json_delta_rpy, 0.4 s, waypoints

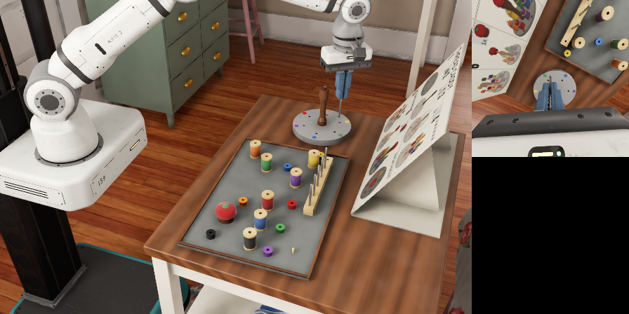R 659 325 947, -1 -1 -100, -84 -54 1, 3. Base. Camera 841 -811 1595, -31 74 -60, 93 36 -3

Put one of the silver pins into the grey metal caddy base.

{"arm": {"position": {"x": -33.3, "y": 87.6, "z": 2.9}, "rotation": {"roll": 0.5, "pitch": -0.2, "yaw": 0.5}, "grip": 0.00}, "base": {"forward": 0.4, "left": 0.0, "turn_left": 0.0}}
